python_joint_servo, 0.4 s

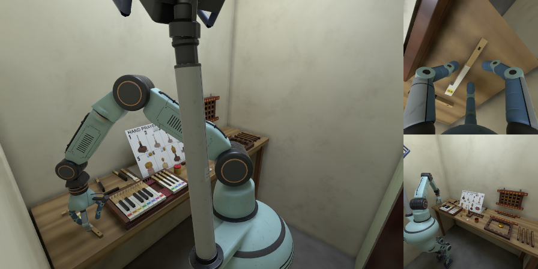R joints -40 42 95 -9 39 -52, 391 345 49, -1 -2 -100, -15 99 -2, 49, tips 0 -33 147, 28 16 147, -28 16 146. Torso joints 283. Base. Camera -316 488 649, 61 -70 -37, -75 -66 1
arm.servo_j([-0.699, 0.735, 1.656, -0.151, 0.673, -0.903])
arm.gripper.move(0.049)
arm.move_thumb(0.000, -0.033, 0.147)
arm.move_index(0.028, 0.016, 0.147)
arm.move_middle(-0.028, 0.016, 0.146)
torso.move(0.283)
base.move(0.000, 0.000, 0.000)

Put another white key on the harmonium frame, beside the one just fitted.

arm.servo_j([-0.689, 0.787, 1.650, -0.141, 0.619, -0.916])
arm.gripper.move(0.036)
arm.move_thumb(0.000, -0.025, 0.147)
arm.move_index(0.022, 0.013, 0.147)
arm.move_middle(-0.022, 0.013, 0.146)
